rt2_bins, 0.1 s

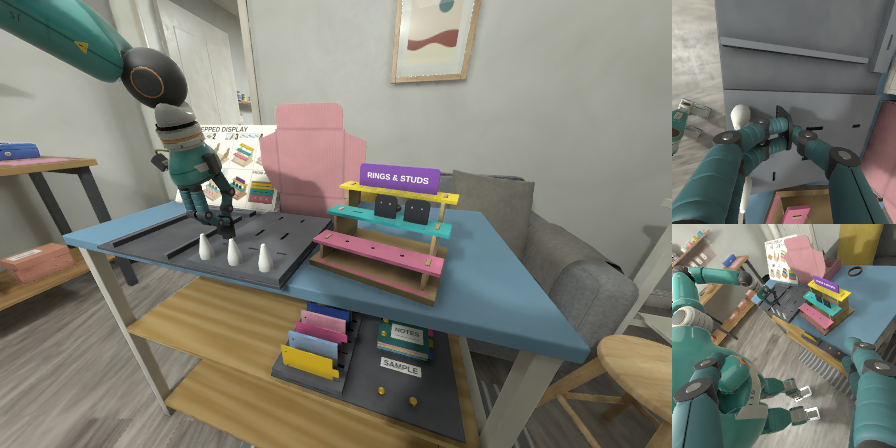R 381 -94 412, -8 83 -55, 88 -20 -43, 126, tips 0 -75 146, 12 74 147, -12 74 147. L 297 524 83, 22 13 -97, 84 48 26, 0, tips 0 12 147, 12 -3 143, -12 -3 143. Base. Head 46 23. Camera 172 66 252, 64 66 -40, 72 -70 0

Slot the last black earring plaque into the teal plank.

0 128 128 128 128 128 128 0 128 128 128 128 128 128 128 128 128 137 120 133 128 128 125 255 128 128 128 128 128 128 128 128 128 128 128 128 128 128
